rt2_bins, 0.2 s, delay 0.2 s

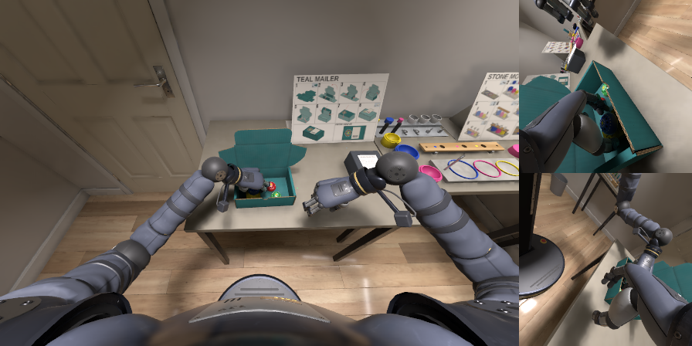R 352 -188 120, 11 1 -99, -11 99 0, 54, tips 15 12 124, 24 81 125, 6 81 126, -10 40 66, -22 39 60. L 479 23 34, 31 2 -95, -6 100 0, 54, tips 16 -12 125, 24 -81 125, 6 -82 126, -10 -40 63, -21 -40 56. Base. Head 0 53. Camera 125 0 605, 60 0 -80, 0 -100 0

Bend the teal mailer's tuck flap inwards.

0 128 128 128 128 128 128 112 128 128 128 128 128 128 128 128 128 128 128 128 128 128 128 128 128 130 128 128 128 111 127 128 128 128 128 128 128 128 128 128 128 129 128 128 128 128 128 128 128 128
